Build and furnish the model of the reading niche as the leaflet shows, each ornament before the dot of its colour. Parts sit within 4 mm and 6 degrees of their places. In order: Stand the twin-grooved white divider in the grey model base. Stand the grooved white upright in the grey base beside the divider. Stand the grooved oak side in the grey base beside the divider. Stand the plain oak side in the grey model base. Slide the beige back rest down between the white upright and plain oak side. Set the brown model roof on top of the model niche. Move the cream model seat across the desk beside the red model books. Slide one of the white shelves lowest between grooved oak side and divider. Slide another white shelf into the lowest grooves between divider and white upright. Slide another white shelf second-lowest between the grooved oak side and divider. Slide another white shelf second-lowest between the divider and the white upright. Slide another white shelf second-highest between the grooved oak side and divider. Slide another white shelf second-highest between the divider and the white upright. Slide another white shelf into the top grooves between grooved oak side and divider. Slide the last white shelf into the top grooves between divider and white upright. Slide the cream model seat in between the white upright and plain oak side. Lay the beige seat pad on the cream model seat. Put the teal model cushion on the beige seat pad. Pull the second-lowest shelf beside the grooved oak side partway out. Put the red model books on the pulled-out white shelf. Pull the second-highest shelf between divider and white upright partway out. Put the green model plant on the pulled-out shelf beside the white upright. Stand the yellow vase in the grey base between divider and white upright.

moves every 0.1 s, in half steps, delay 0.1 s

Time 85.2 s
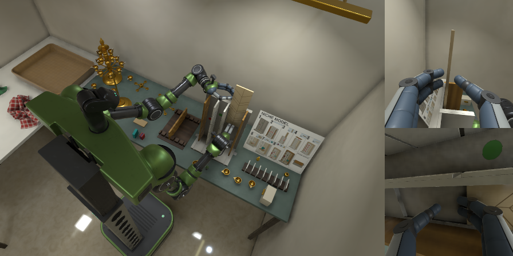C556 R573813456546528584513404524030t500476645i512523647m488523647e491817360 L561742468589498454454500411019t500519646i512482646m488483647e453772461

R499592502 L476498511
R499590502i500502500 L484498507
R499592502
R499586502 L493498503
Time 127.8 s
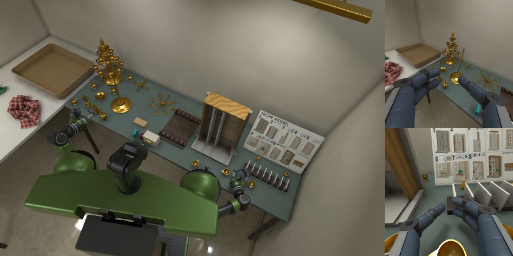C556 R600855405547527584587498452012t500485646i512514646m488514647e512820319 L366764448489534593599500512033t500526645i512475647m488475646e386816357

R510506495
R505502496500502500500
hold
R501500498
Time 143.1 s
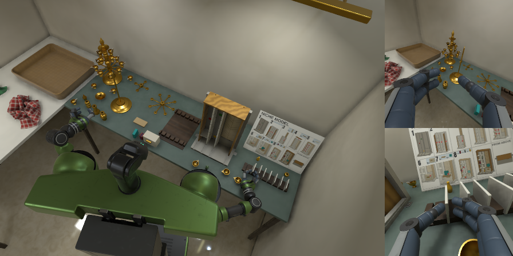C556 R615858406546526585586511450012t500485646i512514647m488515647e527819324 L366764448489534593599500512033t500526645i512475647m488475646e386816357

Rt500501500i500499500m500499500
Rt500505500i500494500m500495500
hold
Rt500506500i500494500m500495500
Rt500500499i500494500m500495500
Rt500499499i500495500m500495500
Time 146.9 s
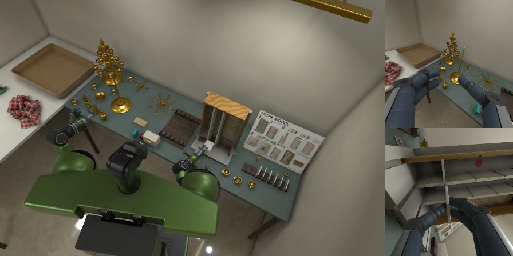C556 R537845442569490572493400493000t500490645i512507646m488506646e514820316 L366764448489534593599500512033t500526645i512475647m488475646e386816357

hold
hold
R501500498
hold
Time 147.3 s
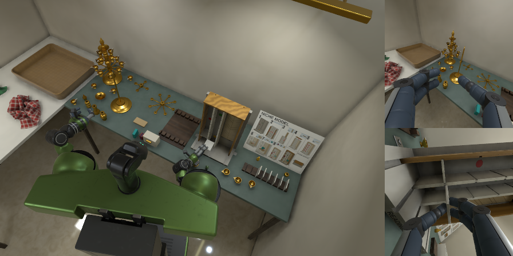C556 R537845442569490572493400493000t500490645i512507646m488506646e514820317 L366764448489534593599500512033t500526645i512475647m488475646e386816357

hold
R503498499496500502500
R504498500492500505500
R507498504
R507498504495502504500
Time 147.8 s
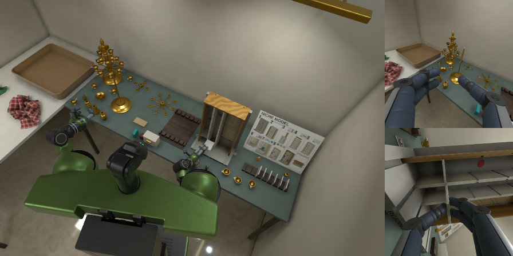C556 R538845442569493572495400496000t500490645i512507646m488506646e514820317 L366764448489534593599500512033t500526645i512475647m488475646e386816357

R508500505
R507498507
R506500506500500500500
R506498506
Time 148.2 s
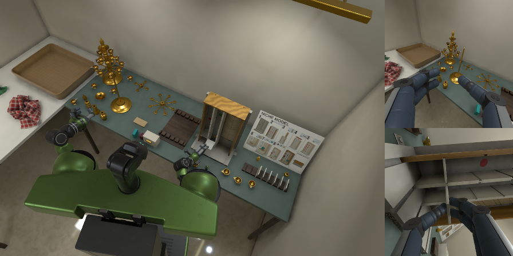C556 R539845444569495572495400497000t500490645i512507646m488506646e514820318 L366764448489534593599500512033t500526645i512475647m488475646e386816357

hold
R505498503
hold
hold
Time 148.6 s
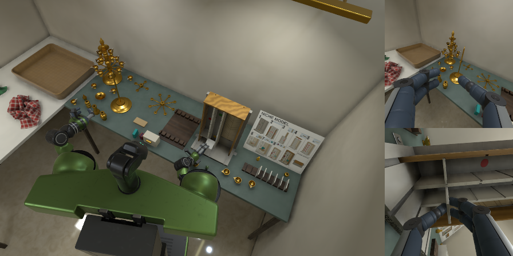C556 R540845445569495572495400497000t500490645i512507646m488506646e513820319 L366764448489534593599500512033t500526645i512475647m488475646e386816357

hold
R507498511
R515498526
R522498537
R523500538
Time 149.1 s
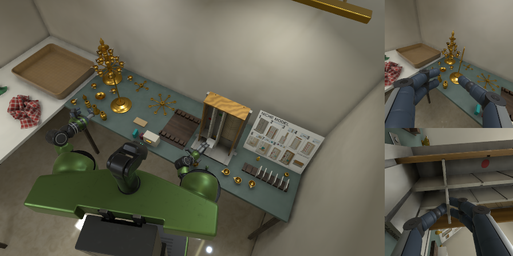C556 R541845448569495572495400497000t500490645i512507646m488506646e513820322 L366764448489534593599500512033t500526645i512475647m488475646e386816357

R519498531
R512500519
R506498509
hold
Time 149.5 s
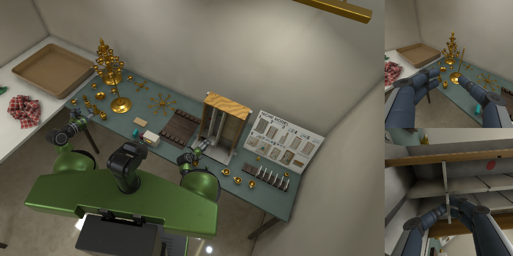C556 R544845452569495572495400497000t500490645i512507646m488506646e513819326 L366764448489534593599500512033t500526645i512475647m488475646e386816357

R502500501
hold
hold
R501498498
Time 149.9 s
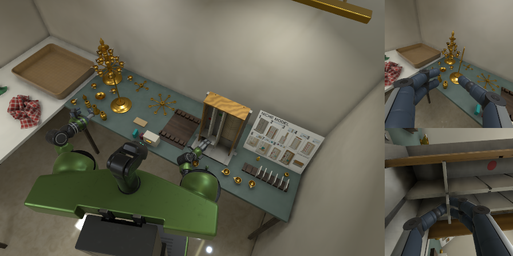C556 R544845453569495572495400497000t500490645i512507646m488506646e513819327 L366764448489534593599500512033t500526645i512475647m488475646e386816357

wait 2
Rt500511495i500490495m500492496
R500500496t500499500i500499500m500499500
R499500494t500498500i500501500m500501500
Rt500498500i500503500m500503500
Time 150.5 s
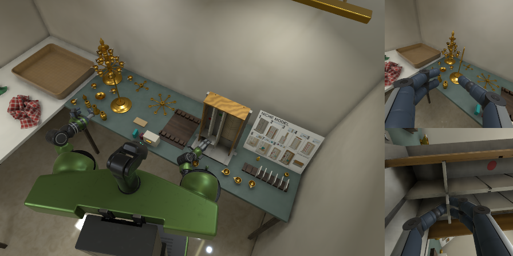C556 R544845452569495572495400497002t500488645i512508647m488507646e513819326 L366764448489534593599500512033t500526645i512475647m488475646e386816357

R499498494t500497500i500504500m500504500
R498498492m500504500
R493500481
R486502470i500503500m500503500
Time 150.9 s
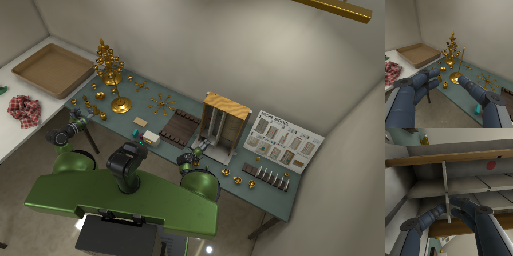C556 R543845451569495572495400497009t500485645i512511647m488511646e513819325 L366764448489534593599500512033t500526645i512475647m488475646e386816357

R490506463492500505500i500503500
R498510466485500509500m500502500
R509514475478500512500
R516514489479500511500t500499500i500501500
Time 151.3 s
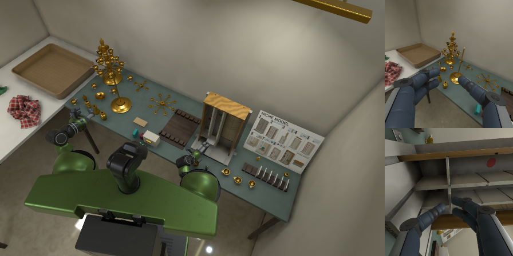C556 R542846446569500572498400502011t500485645i512514647m488513646e513820322 L366764448489534593599500512033t500526645i512475647m488475646e386816357

R520510506486500508500
R522506521492500505500
R521502530496500502500
R520500532
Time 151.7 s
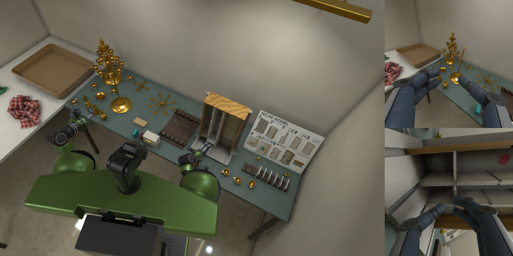C556 R545848448569509572502401510013t500484645i512516647m488514646e513819324 L366764448489534593599500512033t500526645i512475647m488475646e386816357

R516500524
R511498516
Rm500501501
R503498502
